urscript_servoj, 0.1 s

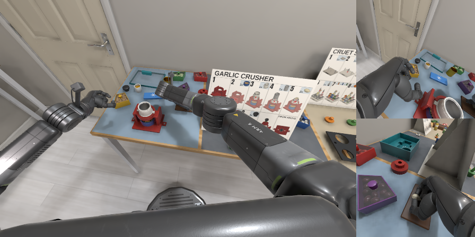R joints 68 -9 -89 30 38 -94 156, 605 -102 6, 38 -9 -92, -22 -98 0, 4, tips 18 31 106, 19 57 108, 6 44 73, -10 40 65, -21 40 59. L joints 21 59 -29 118 28 -47 103, 515 253 162, 45 -64 -63, -82 -57 0, 17, tips 17 -24 106, 17 -70 108, 6 -44 74, -10 -40 66, -21 -39 60. Torso joints 374. Base. Head -5 53. Camera 66 -3 597, 59 -5 -81, -9 -100 0
servoj([1.1844, -0.1526, -1.5612, 0.5157, 0.6555, -1.6351, 2.7153]) # right
rq_move(244) # right
set_thumb([0.018, 0.031, 0.106]) # right
set_index([0.019, 0.057, 0.108]) # right
set_middle([0.006, 0.044, 0.073]) # right
set_ring([-0.010, 0.040, 0.065]) # right
set_little([-0.021, 0.040, 0.059]) # right
servoj([0.3750, 1.0245, -0.5147, 2.0508, 0.4951, -0.8263, 1.8001]) # left
rq_move(209) # left
set_thumb([0.017, -0.024, 0.106]) # left
set_index([0.017, -0.070, 0.108]) # left
set_middle([0.006, -0.044, 0.074]) # left
set_ring([-0.010, -0.040, 0.066]) # left
set_little([-0.021, -0.039, 0.060]) # left
set_torso([0.374])
set_base([0.000, 0.000, 0.0000])
set_head([-0.0870, 0.9334])

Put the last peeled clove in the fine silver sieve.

servoj([1.1816, -0.1540, -1.5618, 0.5098, 0.6559, -1.6310, 2.7144]) # right
rq_move(255) # right
set_thumb([0.018, 0.035, 0.105]) # right
set_index([0.020, 0.052, 0.106]) # right
set_middle([0.006, 0.044, 0.071]) # right
set_ring([-0.010, 0.040, 0.063]) # right
set_little([-0.020, 0.040, 0.056]) # right
servoj([0.3759, 1.0242, -0.5151, 2.0506, 0.4954, -0.8272, 1.7996]) # left
rq_move(208) # left
set_thumb([0.017, -0.023, 0.107]) # left
set_ring([-0.010, -0.041, 0.066]) # left
set_little([-0.021, -0.039, 0.059]) # left
set_base([0.000, 0.000, 0.0001])
